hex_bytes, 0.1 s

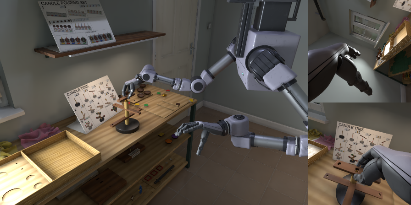R -173 614 1340, -26 91 -31, -79 -1 61, 20, tips 15 29 124, 22 64 126, 5 64 125, -12 43 55, -28 41 50. L 145 542 736, -66 61 -43, 74 62 -25, 96, tips 15 12 123, 26 -105 124, 5 -106 125, -16 -106 122, -40 -102 103. Base. Camera 851, 1 44 90, 100 -1 0

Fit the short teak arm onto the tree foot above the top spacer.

7E58008297F180B7F5F1B800800800800800800800800800800800800800800800800800800800800800000800800800800800800800800800800800800800800800800800800
